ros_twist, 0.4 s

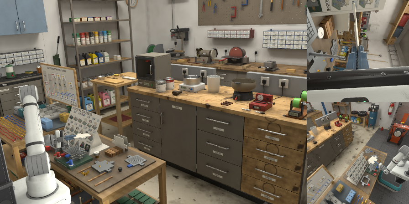R 426 270 200, 94 -34 -8, 14 15 98, 2. Base. Camera -426 -1359 954, 68 68 -29, 70 -72 -5

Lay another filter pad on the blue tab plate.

twist: {linear: {x: -0.086, y: 0.083, z: -0.037}, angular: {x: 0.34, y: -0.22, z: 0.71}}
gripper: {position: 0.000}
cmd_vel: {linear: {x: 0.000, y: 0.000}, angular: {z: 0.000}}
